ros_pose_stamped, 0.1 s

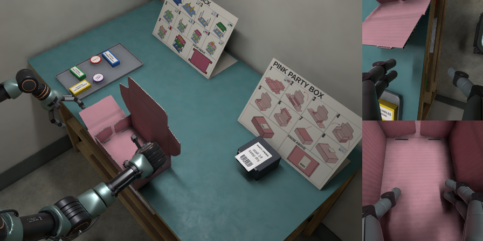R 579 -10 29, 8 62 -78, 100 -2 8, 76, tips 0 -47 145, 12 47 147, -12 46 146. L 482 305 48, 39 -28 -88, -92 -7 -38, 90, tips 0 54 146, 12 -54 147, -12 -53 147. Base. Camera 211 -714 1231, 40 48 -79, 77 -64 0
right_pose: {position: {x: 0.5793, y: -0.0098, z: 0.0291}, orientation: {x: -0.664, y: -0.672, z: -0.260, w: 0.201}}
right_gripper: {position: 0.0764}
right_thumb: {thumb_x: 0.0000, thumb_y: -0.0472, thumb_z: 0.1451}
right_index: {index_x: 0.0115, index_y: 0.0466, index_z: 0.1468}
right_middle: {middle_x: -0.0115, middle_y: 0.0460, middle_z: 0.1464}
left_pose: {position: {x: 0.4824, y: 0.3054, z: 0.0482}, orientation: {x: -0.689, y: 0.682, z: -0.242, w: 0.038}}
left_gripper: {position: 0.0902}
left_thumb: {thumb_x: 0.0000, thumb_y: 0.0537, thumb_z: 0.1456}
left_index: {index_x: 0.0115, index_y: -0.0538, index_z: 0.1467}
left_middle: {middle_x: -0.0115, middle_y: -0.0535, middle_z: 0.1467}
base: {forward: 0.0000, left: 0.0000, turn_left: 0.000}

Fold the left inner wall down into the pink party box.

right_pose: {position: {x: 0.5786, y: -0.0089, z: 0.0144}, orientation: {x: -0.668, y: -0.672, z: -0.255, w: 0.193}}
right_gripper: {position: 0.0767}
right_thumb: {thumb_x: 0.0000, thumb_y: -0.0474, thumb_z: 0.1451}
right_index: {index_x: 0.0115, index_y: 0.0466, index_z: 0.1467}
right_middle: {middle_x: -0.0115, middle_y: 0.0463, middle_z: 0.1464}
left_pose: {position: {x: 0.4857, y: 0.3017, z: 0.0399}, orientation: {x: -0.675, y: 0.689, z: -0.264, w: -0.017}}
left_gripper: {position: 0.0886}
left_thumb: {thumb_x: 0.0000, thumb_y: 0.0536, thumb_z: 0.1456}
left_index: {index_x: 0.0115, index_y: -0.0534, index_z: 0.1467}
left_middle: {middle_x: -0.0115, middle_y: -0.0530, middle_z: 0.1468}
base: {forward: 0.0001, left: 0.0001, turn_left: 0.000}
